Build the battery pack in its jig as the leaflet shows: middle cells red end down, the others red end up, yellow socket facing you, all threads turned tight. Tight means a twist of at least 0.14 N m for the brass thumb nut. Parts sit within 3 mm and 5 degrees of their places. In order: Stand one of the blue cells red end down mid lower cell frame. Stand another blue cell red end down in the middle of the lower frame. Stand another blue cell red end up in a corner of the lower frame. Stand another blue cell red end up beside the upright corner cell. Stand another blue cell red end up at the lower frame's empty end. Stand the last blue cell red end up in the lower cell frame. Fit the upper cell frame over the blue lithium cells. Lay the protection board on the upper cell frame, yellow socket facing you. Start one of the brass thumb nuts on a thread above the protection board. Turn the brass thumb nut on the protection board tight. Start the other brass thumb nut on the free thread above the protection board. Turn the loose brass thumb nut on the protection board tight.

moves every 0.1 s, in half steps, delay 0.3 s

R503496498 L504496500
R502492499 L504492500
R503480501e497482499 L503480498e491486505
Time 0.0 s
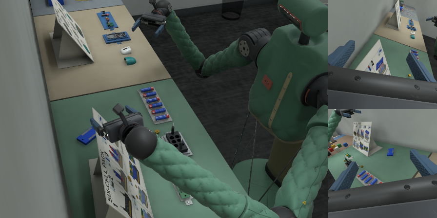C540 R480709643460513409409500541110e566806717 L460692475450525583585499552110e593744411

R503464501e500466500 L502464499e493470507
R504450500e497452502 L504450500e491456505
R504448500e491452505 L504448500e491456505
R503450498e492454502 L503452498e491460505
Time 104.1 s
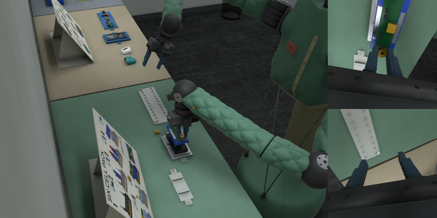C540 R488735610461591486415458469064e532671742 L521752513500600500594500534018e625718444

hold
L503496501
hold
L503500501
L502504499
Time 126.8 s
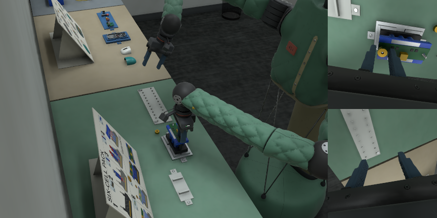C540 R488735610461591486415458469064e532671742 L521755513500600500465500594027e626703442

L502498499500394500500e493510504
L502496499498396501500
L502496499498396501500
L503498501500396500500
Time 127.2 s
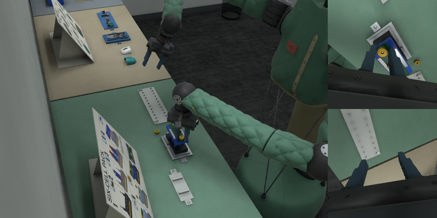C540 R488735610461591486415458469064e532670742 L521755514500600500408500538027e626706442

L504498500500394500500e494514506
L503498498501394502500
L502498499501396502500
L503498501500396500500e491514508
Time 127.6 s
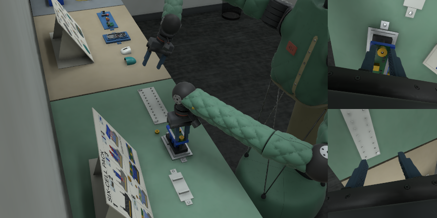C540 R488735610461591486415458469064e532671742 L521755514500600499408500460027e625707442

L503496501500396500500
L502496499500396500500
L502498499500396500500e493514507
L503498498500396500500
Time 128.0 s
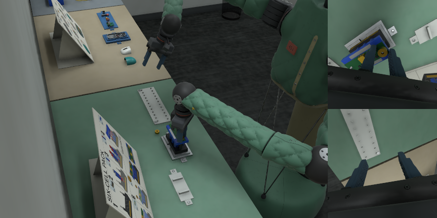C540 R488735610461591486415458469064e532671742 L521755514500600499465499406027e625709443

L504498500501394502500
L503498501501394502500e494516506
L502496499500396500500
L502496499500396500500
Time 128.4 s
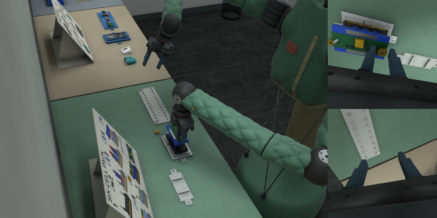C540 R488735610461591486415458469064e532671742 L521755513500600500544499410027e625712443

L503498501500394500500
L504498500500394500500e494518509
L503498498498394501500
L502496499499424503500
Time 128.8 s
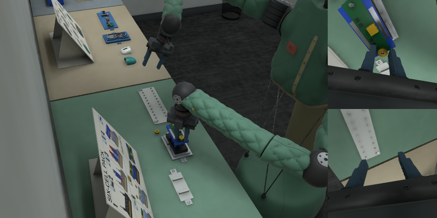C540 R488735610461591486415458469064e532671742 L521755514500600500595500469027e625715444

L503498501501466502500
L502498499500492500500
hold
L503496501500502500473
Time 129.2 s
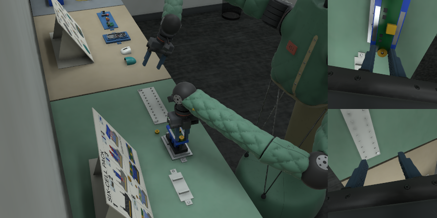C540 R488735610461591486415458469064e532671742 L521755514500600500595500532027e625718444

hold
hold
hold
hold
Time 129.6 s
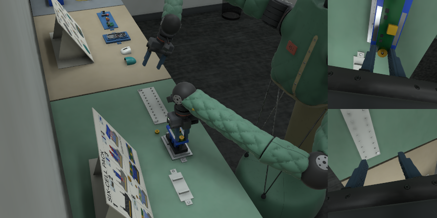C540 R488735610461591486415458469064e532671742 L521755514500600500594500533018e625719445

L503498498500526500500
L503498498500568500500e492490502
L502498499500596500500
L502498499500602500500
L502498499500604500500e490488503
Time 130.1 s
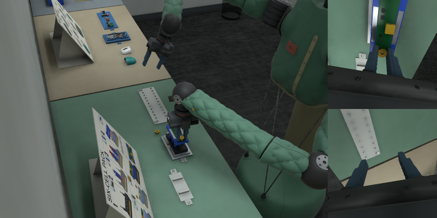C540 R488735610461591486415458469064e532671742 L521755514500600500598500518018e625718444

L502498499500602500500
L502498499500602500500
L502498499500600500500e492488502
L502500499500604500500
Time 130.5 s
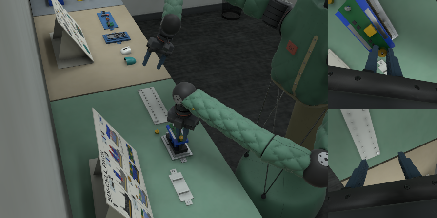C540 R488735610461591486415458469064e532671742 L521755513500600500583500444018e626715444

L503498501500602500500
L503498501500602500500e492490502
L503500501500602500500
L503498501500604500500
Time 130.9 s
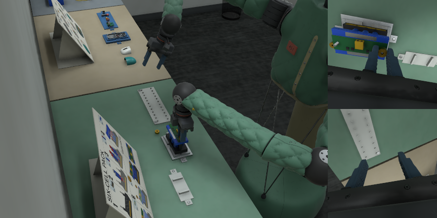C540 R488735610461591486415458469064e532671742 L521755513500600500518500402018e626712443

L503498501500602500500
L501498502500604500500e488492507
L503498501500602500500
L503500501498602501500
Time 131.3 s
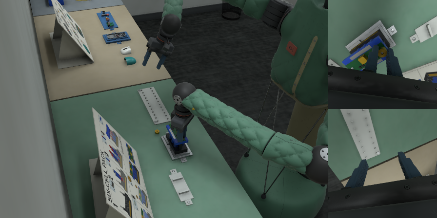C540 R488735610461591486415458469064e532671742 L521755513500600500444500417018e626709442

L503500501500604500500e492492502
L503498501500602500500
L503498501500604500500
L503498501500604500500
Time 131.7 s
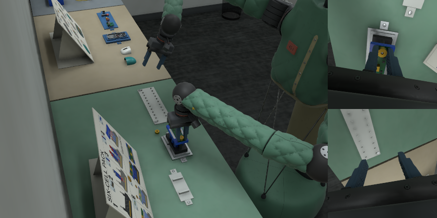C540 R488735610461591486415458469064e532671742 L521755513500600500402500480018e626707442

L503498501500602500500e493494504
L503498501500602500500
L504498500500604500500
L504498500500602500500
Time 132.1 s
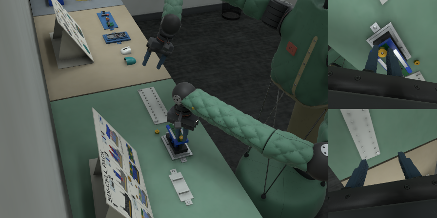C540 R488735610461591486415458469064e532671742 L521755513500600500417500556018e625705442

L504498500500602500500e490496506
L504498500500604500500
L504498500500602500500
L503500498499576498500e488500507
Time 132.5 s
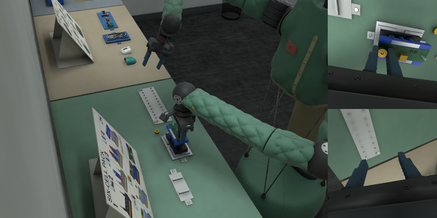C540 R488735610461591486415458469064e532671742 L521755513500600500471500596018e626704442

L503500498499534498500
L503498498500508500500
hold
hold
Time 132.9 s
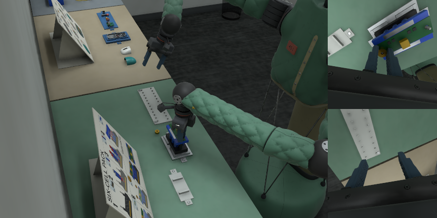C540 R488735610461591486415458469064e532671742 L521755514500600500542500591018e626702442

L503498498500498500510
L504498500500498500509
hold
hold
L502496499500498500500
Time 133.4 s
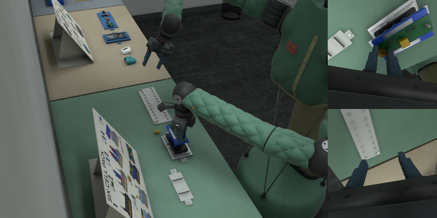C540 R488735610461591486415458469064e532671742 L521755514500600500544500590021e626702442

L502496499500468500500
L502498499500424500500e491506505
L502498499500400500500
L502496499500396500500
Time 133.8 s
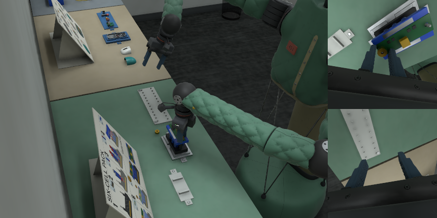C540 R488735610461591486415458469064e532671742 L521755513500600500543500590027e626702442

L503496501500394500500
L503496501500394500500e491512508
L503498501500394500500
L502498499498392501500e493508504
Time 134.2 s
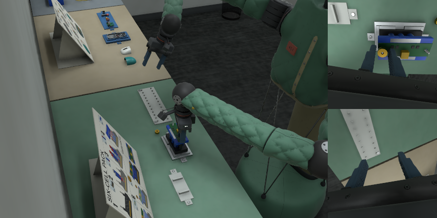C540 R488735610461591486415458469064e532671742 L521755513500600500486500599027e625703442

L502500499498392501500
L502494499501394502500
L503496501501392502500
L504498500500392500500e493512507
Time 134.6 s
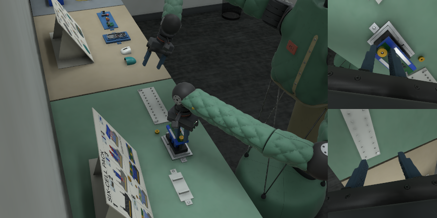C540 R488735610461591486415458469064e532671742 L521755514500600500419500558027e625705442

L502498499500394500500
L502496499500394500500
L503498501500394500500e491516508
L503498501500394500500
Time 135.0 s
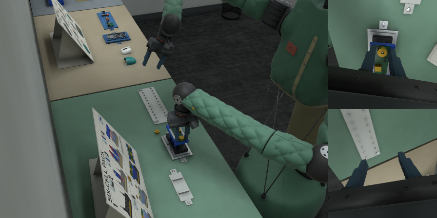C540 R488735610461591486415458469064e532671742 L521755514500600500404500471027e626707442

L503498498500392500500e494514506
L503498498501392502500
L502496499501392502500
L503498501500394500500e491514508
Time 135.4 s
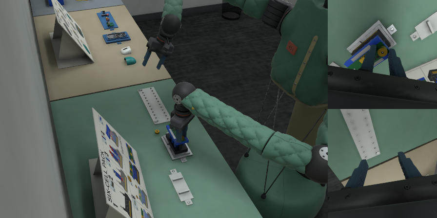C540 R488735610461591486415458469064e532671742 L521755514500600499456500410027e625709443

L503498501500396500500
L502496499500396500500
L503496498500394500500e493514507
L503498498500422500500
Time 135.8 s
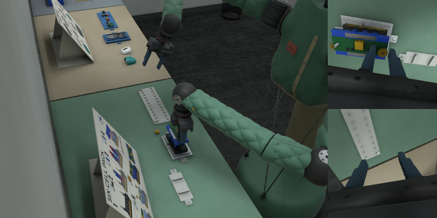C540 R488735610461591486415458469064e532671742 L521755514500600500536500407027e625712443

L503498501500464500500
hold
hold
L503498498501502502473
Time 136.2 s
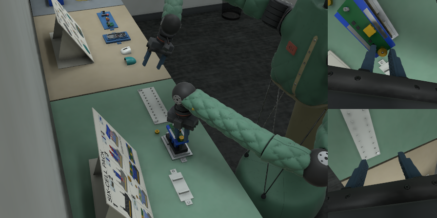C540 R488735610461591486415458469064e532671742 L521755513500600500589500454027e625714443

hold
L502496499500500500500
L503496501
hold
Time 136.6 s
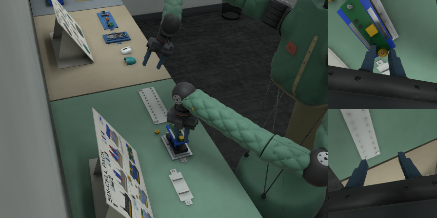C540 R488735610461591486415458469064e532671742 L521755514500600500590500457027e626714443

L503498501500526500500
L503498501500564500500
L503498501500588500500
L503498501500594500500e494488501
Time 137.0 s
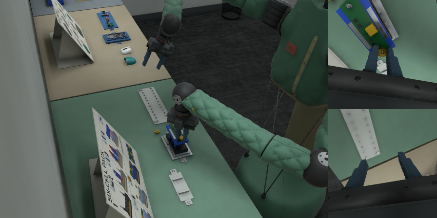C540 R488735610461591486415458469064e532671742 L521755513500600500590500457018e626714443

L504498500500594500500
L504498500500596500500
L504498500500596500500
L503498501499596498500e490494506
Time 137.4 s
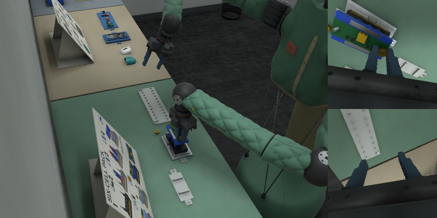C540 R488735610461591486415458469064e532671742 L521755513500600500551500414018e626712443

L502498499499596498500
L503498501500594500500e494490501
L504498500500594500500
L503498498500596500500
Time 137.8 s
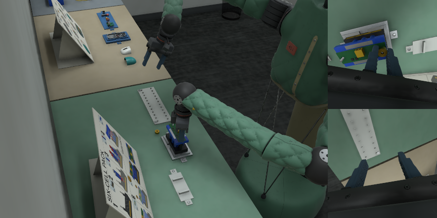C540 R488735610461591486415458469064e532671742 L521755514500600500480500402018e626710443

L503498498500596500500
L504498500500596500500e491494505
L503498501500596500500
L502498499500596500500
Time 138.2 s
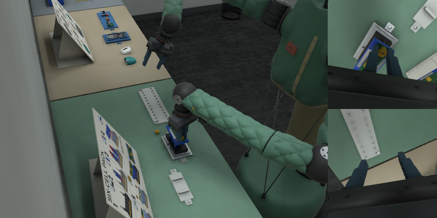C540 R488735610461591486415458469064e532671742 L521755514500600500420500440018e626708442

L502498499500586500500
L503498498500568500500e490496506
L504498500500556500500
L503498501500554500500
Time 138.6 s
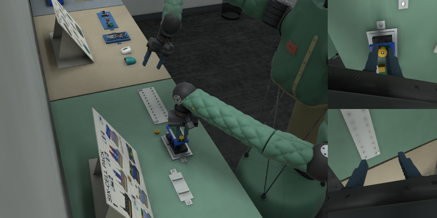C540 R488735610461591486415458469064e532671742 L521755514500600500400500509018e626706442

L503498501500554500500
L503498501500556500500
L502498499500546500500e490498506
L502498499500532500500
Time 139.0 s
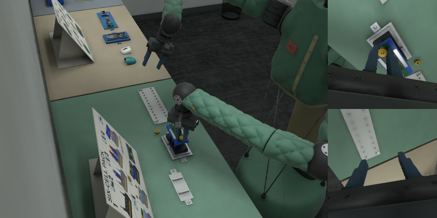C540 R488735610461591486415458469064e532670742 L521755513500600500415500553018e626705442

L504498500500522500500
L504498500500518500500
L503498501500518500500
L503498501500520500500
